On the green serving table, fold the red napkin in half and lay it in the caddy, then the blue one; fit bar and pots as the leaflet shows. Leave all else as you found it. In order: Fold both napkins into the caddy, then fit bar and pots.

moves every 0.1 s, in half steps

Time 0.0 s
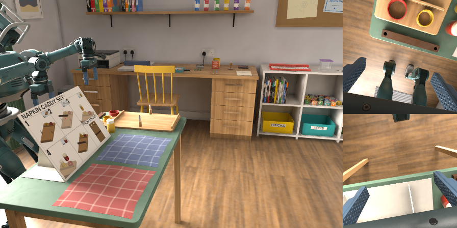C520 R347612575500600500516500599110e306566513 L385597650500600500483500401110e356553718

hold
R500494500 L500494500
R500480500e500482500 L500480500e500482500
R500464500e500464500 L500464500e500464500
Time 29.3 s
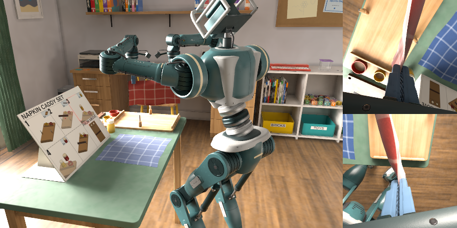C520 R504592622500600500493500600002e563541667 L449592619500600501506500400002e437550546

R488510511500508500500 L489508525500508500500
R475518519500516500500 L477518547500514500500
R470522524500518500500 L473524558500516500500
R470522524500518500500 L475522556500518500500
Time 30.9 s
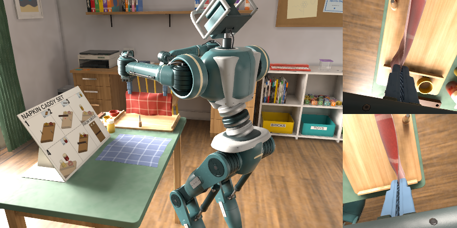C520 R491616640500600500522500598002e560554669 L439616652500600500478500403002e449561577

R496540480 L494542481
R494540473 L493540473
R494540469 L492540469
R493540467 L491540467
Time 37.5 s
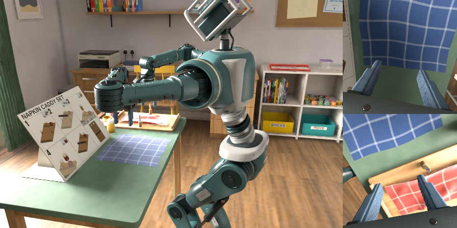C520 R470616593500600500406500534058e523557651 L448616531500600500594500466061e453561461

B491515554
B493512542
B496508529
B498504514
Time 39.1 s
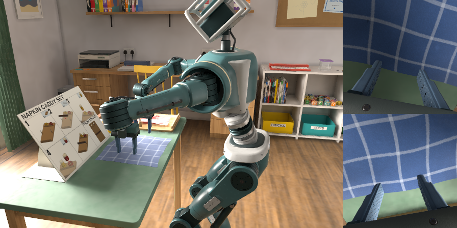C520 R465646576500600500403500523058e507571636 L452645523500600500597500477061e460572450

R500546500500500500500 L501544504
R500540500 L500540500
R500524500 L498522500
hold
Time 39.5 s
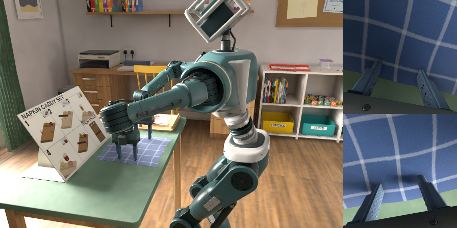C520 R465653576500600500403500523058e507576634 L452652523500600500597500477061e460575452

L500500500
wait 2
R500502500 L500502500
R500506500 L500506500
R500510500 L500508500
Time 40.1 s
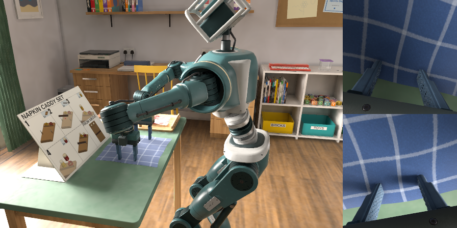C520 R465653576500600500403500523058e507576634 L452653523500600500597500477061e460576452

R500510500 L500508500
R500510500 L500510500500500500497
hold
hold
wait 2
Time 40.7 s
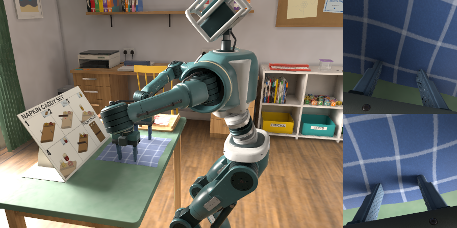C520 R465653576501600500403501523058e507576634 L452653523500600500597500477059e460576452

R500510500500500500493 L500508500500500500493
R500510500500502500490 L500508500500502500490
R500510500500502500490 L500508500500502500490
R500510502500502500490 L500508500500502500490
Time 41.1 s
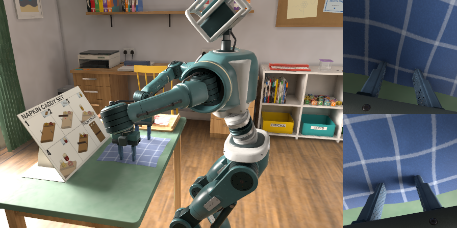C520 R465653576501600500403501524049e507576634 L453653523500600500597500476044e459576452

R498510502500502500490 L498508498500502500490
R498510502500502500490 L498508498500502500490
R498510502500502500490 L498508498500500500490
R500510502500500500490 L500508498500500500490
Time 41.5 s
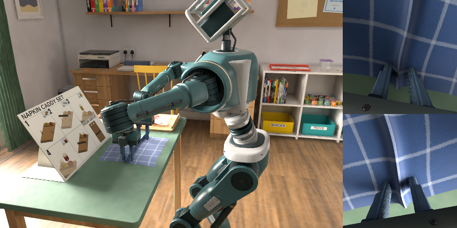C520 R465653576501600500403501525031e507577634 L452653523500600500597500476025e459576452

R500510502500502500490 L500508498500502500492
R498510502500502500490 L500508498500502500490
R498510502502502500490 L498508498500502500491
R498510502502502500493 L498508498500502500493
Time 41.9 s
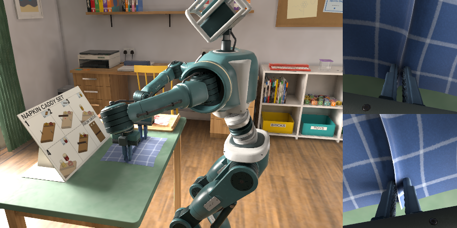C520 R465653576501600500403501526013e507577634 L453653523500600500597500474009e459576452

R500510502500502500493 L498508498500502500495
R500510502
R500510502500502498495
hold
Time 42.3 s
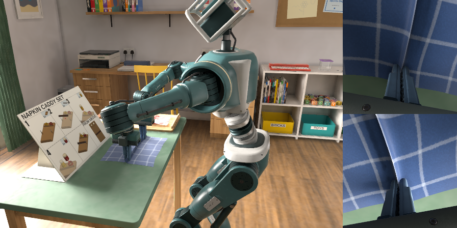C520 R465653576501600500404501527002e507577634 L452653523500600500596500474002e459576452

hold
hold
R500492500500498500500 L500490500
R500472500500496500500 L500472500500498500500
R500456498500496502500 L500456502500496500500
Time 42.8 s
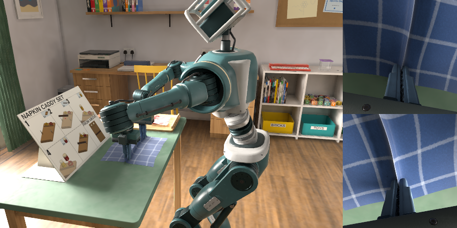C520 R465652576501600499403501526002e507575635 L452652523500600500596500474002e460575451

R502450498502496500500 L502448502500496500500
R500442498500496500500 L500442500500496500500
R500436498 L500438500
R500430500 L500432500
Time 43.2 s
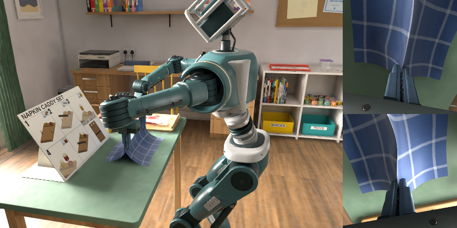C520 R465638576500600500403500523002e507569636 L452638523500600500597500477002e460570450

R500426500 L500426500
R504430497502504500500 L496430501500504500500e498466500
R505436495502510500500 L490436500500510500500
R505444493500514500500 L482444500500514500500
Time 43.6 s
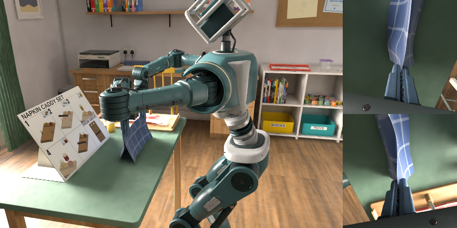C520 R465623575500600500404500527002e507561637 L451623523499600500596501473002e460564449

R506450491500518500500 L476450501500520500500
R510460488500526498500 L468458504498526500500
R511466484500530498500 L460464506498530500500
R512470479500534500500 L455468509500534500500
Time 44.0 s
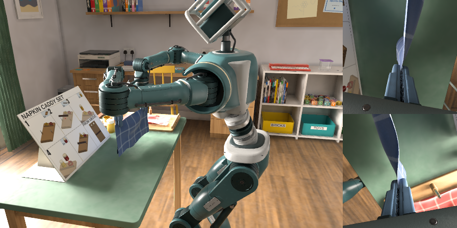C520 R467613573501600500410500544002e507556636 L444613524499600500590500456002e459560451

R514472477500536500500 L453472511500536500500
R513470473500536500500 L456472513500536500500
R511472471500534500500e493476483 L456472515500536500500
R510472469500536500500e492474481 L456470517500536500500
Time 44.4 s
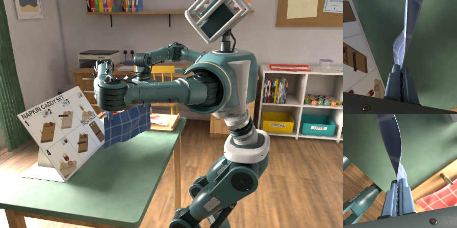C520 R470607567501600500425500566002e505552632 L434607527500600500575500434002e457558456

R508472468500536500500 L459470519500536500500
R506472468500536500500 L463472520500536502500
R502472467500534500500 L465472519500534502500
R499470465500534500500 L466470521500534500500
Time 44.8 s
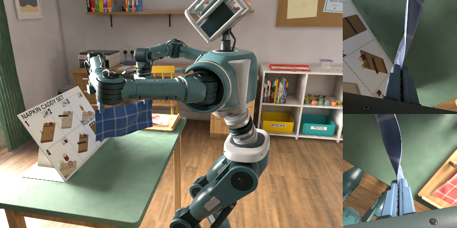C520 R471601560501600500445500584002e503547627 L426600531500600500554500416002e454555463

R500474469500532500500 L469472520500532500500
R500484482498520500500 L482484512500520502500
hold
L500500500
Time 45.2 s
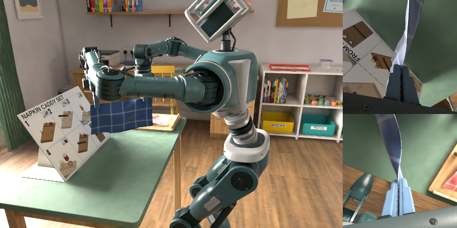C520 R471597556501600500459501591002e502545623 L422596534500600500541500409002e453554467

R500500500500500500500 L500500500500500500500
hold
hold
hold
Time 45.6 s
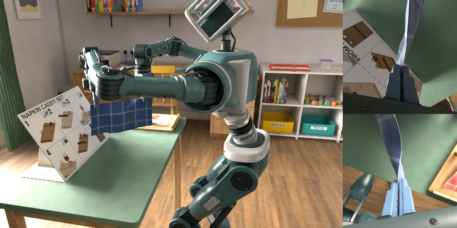C520 R471597556501600500459501591002e502545623 L422596534500600500541500409002e453554467

hold
hold
B500499497
B502497489
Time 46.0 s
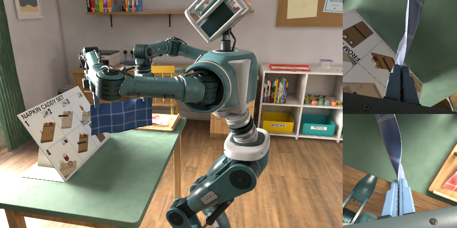C520 R471597556501600500459501591002e503545624 L422596534500600500540500409002e453554467

B504493475
B506488460
B508484448
R500500502 B510482439
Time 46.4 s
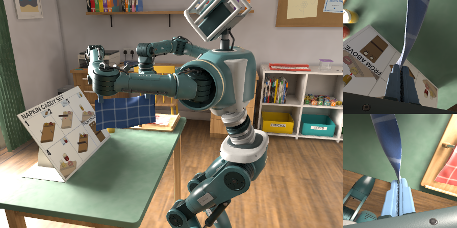C520 R473597571501600500469500595002e512545635 L422596555500600500530500405002e446554485

B510480432
B510479428
B510479429
B510481433
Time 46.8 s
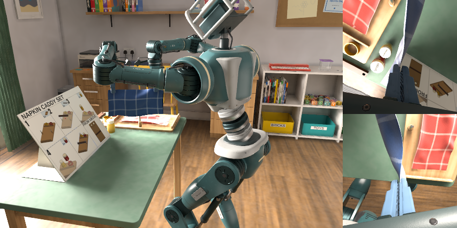C520 R481597596500600499488501599002e534545653 L428596589500600500512500401002e438554521

R500500498502500500500 B509483440
R500500498 B508485449
B506489461
B503493476
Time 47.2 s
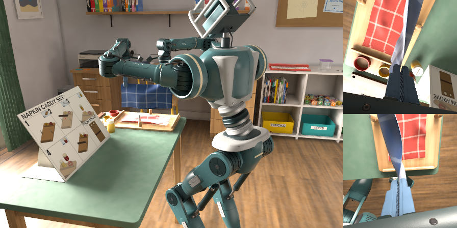C520 R493597618500600500506500600002e552544663 L440596622500600500493500400002e436554548

B501497490
hold
hold
hold
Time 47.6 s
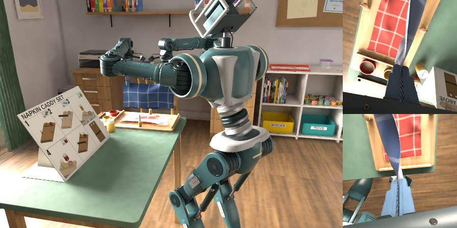C520 R494597620501600500508500600002e555544664 L441596624500600500492500400002e437554551

hold
hold
hold
hold
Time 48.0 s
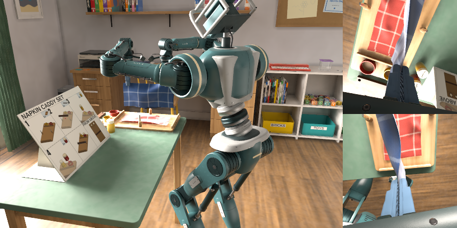C520 R494597620501600500508500600002e555544664 L441596624500600500492500400002e436554551

hold
hold
hold
hold
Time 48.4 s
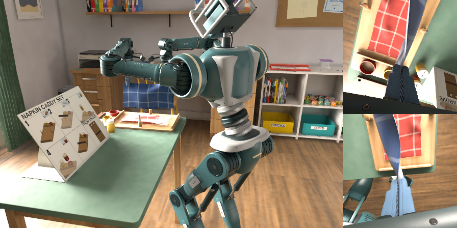C520 R494597620501600500508500600002e555544664 L441596624500600500492500400002e436554551

hold
hold
hold
hold
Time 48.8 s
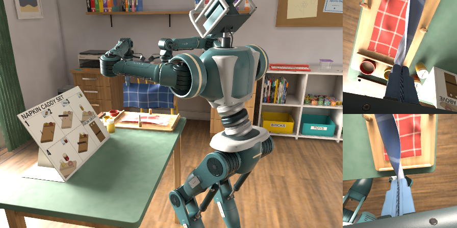C520 R494597620501600500508500600002e555544664 L441596624500600500492500400002e437554551

hold
hold
hold
R495504517500506500500 L495504526500504500500
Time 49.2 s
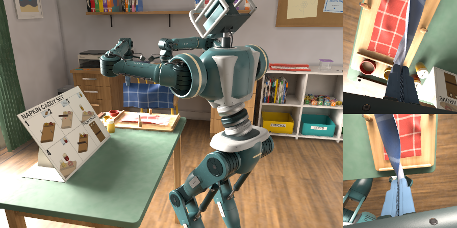C520 R494597620501600500508500600002e555544664 L441596624500600500492500400002e437554551

R489510535500510500500 L490510553500510500500
R486512544500512500500 L491514565500512500500
R488512541500512502500 L490514561500512500500
R489516537500510502500 L491516555500510500500
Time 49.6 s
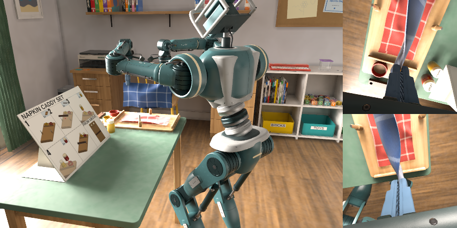C520 R492599627501600500515500599002e556546666 L439599635500600500485500401002e440555563

R491520536500508500500 L494520552500508502500
R495526536500506500500 L495526548500506502500
R498530531500504500500 L498532541500504500500
R500536529 L501536535502502500500
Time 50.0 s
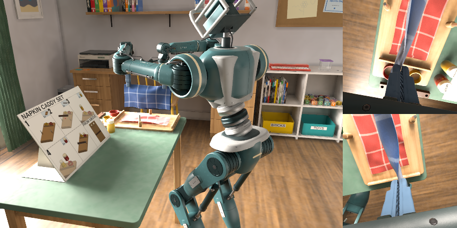C520 R491605636500600500521500598002e558549668 L438605647500600499479499402002e446557573

R501540526500502502500 L504540528
R504542520 L504542520
R502542512 L502542512
R500542500 L500542500e498516500
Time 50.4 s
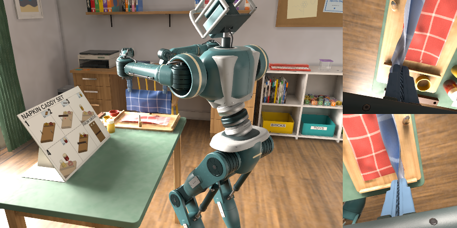C520 R491614640500600500521500598002e560554670 L439614651500600500479500402002e448562577

R498542490 L496540491e491512487
R498540478 L494540479
R494538471 L492540471
R494538469 L492538469
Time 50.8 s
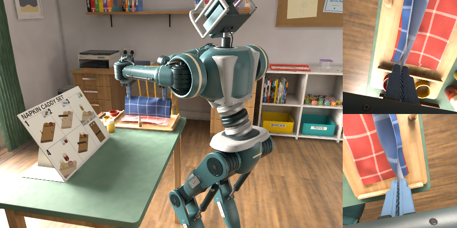C520 R491623636500600500521500598002e558559668 L438623647500600500479500402002e445565573

R493538467 L491538467
R493538467 L491538467
R493538467 L491538467
R494536469 L492534469
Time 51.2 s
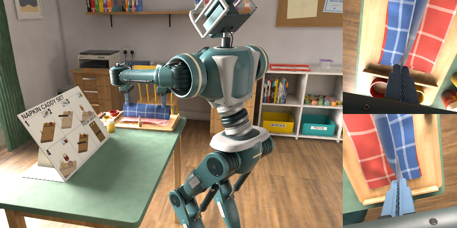C520 R489630629500600500521500598002e553563666 L436630641500600500479500402002e442569566

R494532469 L492532469
R494530469 L492530469
R494528469 L494530469
R494528471 L494528469
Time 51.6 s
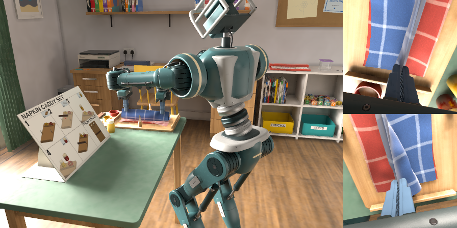C520 R488638621500600500521500598002e549567662 L434638633500600500479500402002e439572559

R494526471 L492524471e491502477
R494524471 L492524471
R494522471 L494522471
R494522471 L494524471
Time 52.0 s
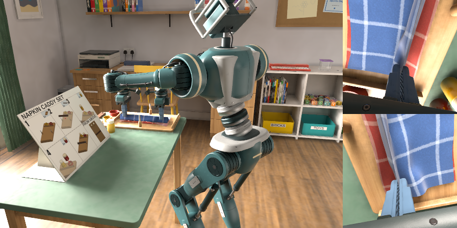C520 R486643615500600500521501598002e545570658 L433643627500600500479500402002e437574553

R494522473 L493522475
R496514482 L494514483
hold
R500500500 L500500500
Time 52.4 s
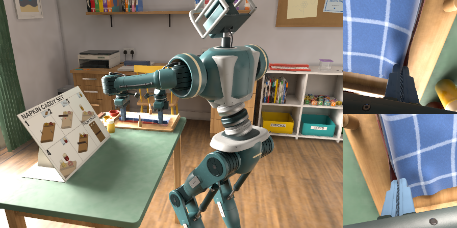C520 R485646611500600500521500598002e543572656 L432646623500600500479500402002e437575550

hold
hold
R500500498500500500510 L500500498500500500508
R500498498500500500516 L500498498500500500517
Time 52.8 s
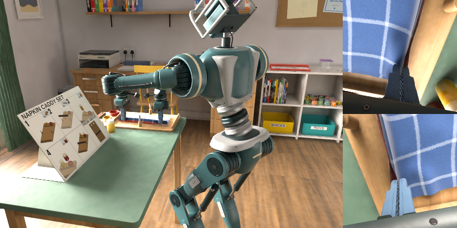C520 R485646611500600500521500598002e543572656 L432646623500600500479500402003e437575550

R499498496 L499498496
R499496496500500500513 L499496496500500500510
R499490496 L499486496
R499482496500500500503 L499474496500500500504
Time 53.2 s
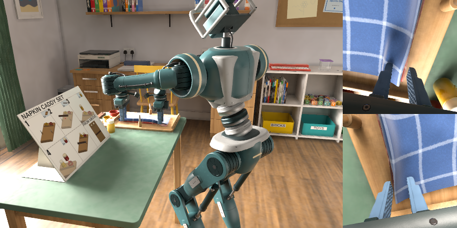C520 R485645610500600500521500598025e543572655 L432645622500600500479500402025e436574549

R499468494 L499458494
R499454494500500498507 L499444494500500500509
R500438498 L503422504
R503422505500500500509 L506408509498498500507
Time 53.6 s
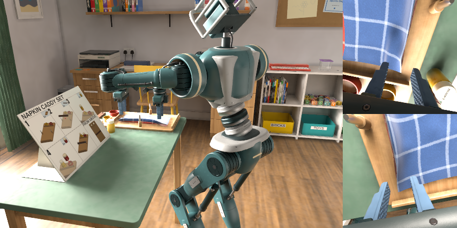C520 R485637609500600500521500598035e543567656 L432635621500600500479500402038e435569547

R505404513 L510416498498490500500e497460496
R511400522500500500509 L516442476500478500500
R535436544 L521484441500460500500
R561480567500500498508 L525520422500448498500
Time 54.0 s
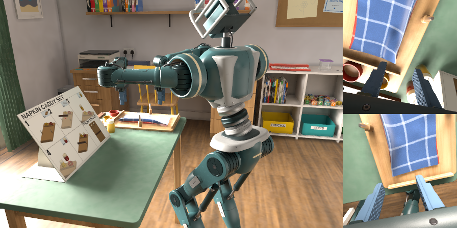C520 R489617615499600500521500598053e548557661 L435620616499600500496500400045e434564541

R578502582 L518522445500464498500
R583504585500500500506 L506510480
R583504587
R585504587500500498503
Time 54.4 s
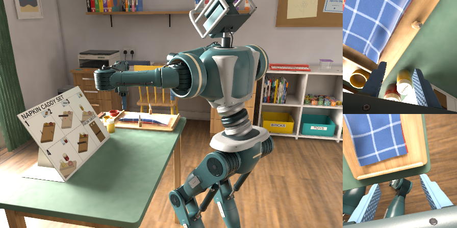C520 R506617633499600500521501598067e569557675 L437623609500600500512500401045e434565534

R584504585e609494537 L500500500
R584504585e609494527
R583504585
R583504585
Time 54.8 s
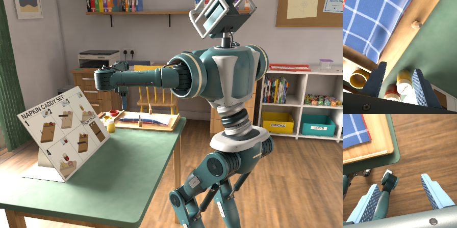C520 R525618652500600499521501598070e594557681 L437623609500600500512500401045e434565534

R584504585
R579502580
R549502549
hold
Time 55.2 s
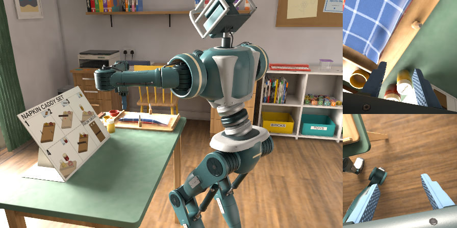C520 R540619667500600499522501598070e614559680 L437623609500600500512500401045e434565534

R498500500
hold
B500500499
B502498489
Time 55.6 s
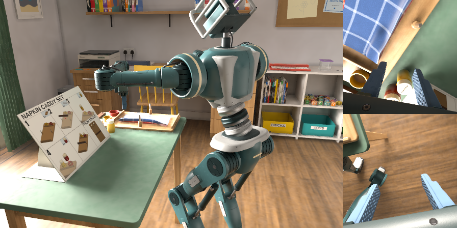C520 R540619667500600500522500598070e614559680 L437623609500600500512500401045e434565534

B505494472
B508491455
B510490447
B509490450
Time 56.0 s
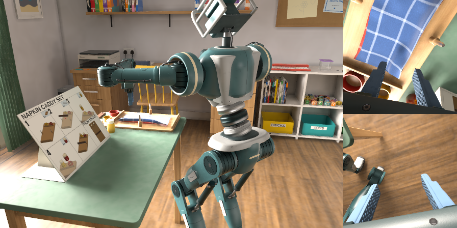C520 R554619674500600500533500594070e629559678 L445623628500600500500500400045e433565554

B507492462
B503496481
hold
hold
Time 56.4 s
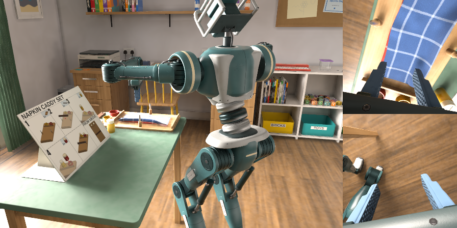C520 R563619677500600500540500592070e638559676 L451623639500600500493500400045e433565567

hold
hold
hold
hold
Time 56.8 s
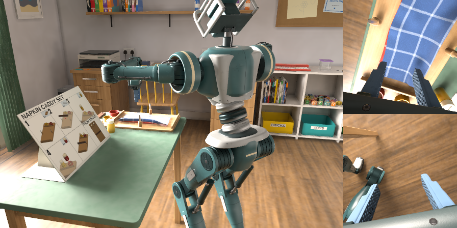C520 R563619677500600500539500592070e637559676 L450623639500600500493500400045e433565566

L459500490500474500500
L418502480500448500500
L394514472500438500500
L388526472500436500500
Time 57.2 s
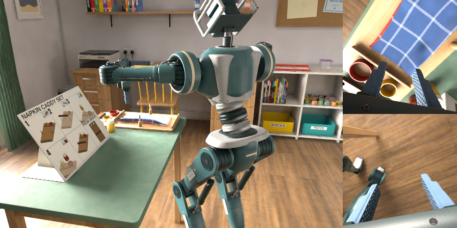C520 R563618677500600500539500592070e637559676 L433625634500600500530500405045e432566561

L384528470500438500500
L382524471500438500500e499500484
L381518469500438500500
L384516472500438500500
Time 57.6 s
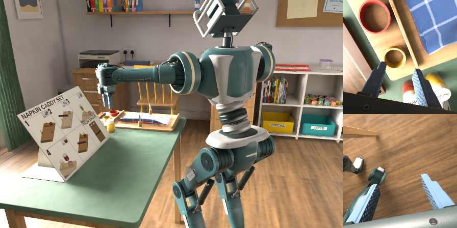C520 R563619677500600500540500592070e637559676 L410629629501600500566499425045e432567558

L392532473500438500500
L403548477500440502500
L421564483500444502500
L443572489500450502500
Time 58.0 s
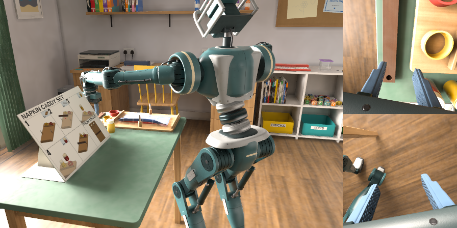C520 R563618677500600500540500592070e637559676 L387641623501600500594499466045e433572564

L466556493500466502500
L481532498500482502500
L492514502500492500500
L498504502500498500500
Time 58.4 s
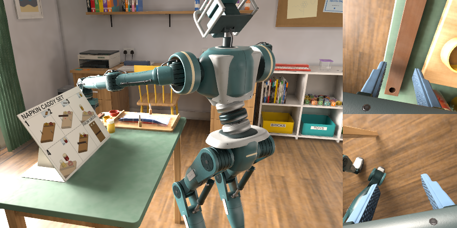C520 R563619677500600500540500592070e637559676 L384647622501600500598499479045e435576570

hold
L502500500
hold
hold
